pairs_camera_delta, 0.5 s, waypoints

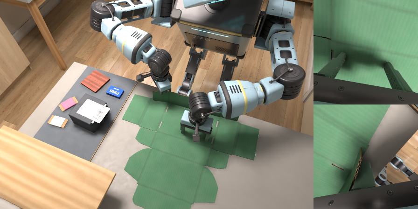R 21 -47 1136, 4 56 82, -40 -74 53, 0. L 154 121 1031, 4 56 82, -93 -28 24, 90. Base. Camera 941, -5 -56 -83

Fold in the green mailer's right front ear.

R: position x=+1 y=+57 z=-38 rotation rx=-0.8 ry=-11.6 rz=-17.3 | L: position x=+2 y=+5 z=+9 rotation rx=+0.7 ry=+0.4 rz=+0.2 grip=+1 | base forward=+0 left=+0 turn_left=+0.0
